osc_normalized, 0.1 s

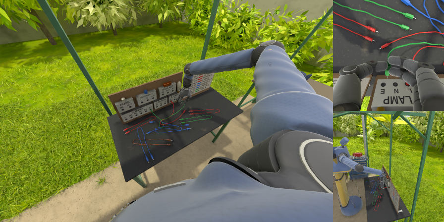R 786 -500 130, 5 1 -100, -4 100 1, 1, tips 0 -13 159, 15 8 160, -15 12 161. Base. Head -23 49. Camera 130 -40 908, 60 -26 -76, -40 -92 0

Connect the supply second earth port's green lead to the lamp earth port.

[0.033, -0.033, -0.033, 0.004, -0.003, 0.054, 1.00, 0.000, 0.000, 0.000, 0.000, 0.000, 0.000, 0.000, 0.000, 0.000, 0.000, 0.000, 0.000, 0.000, 0.000]
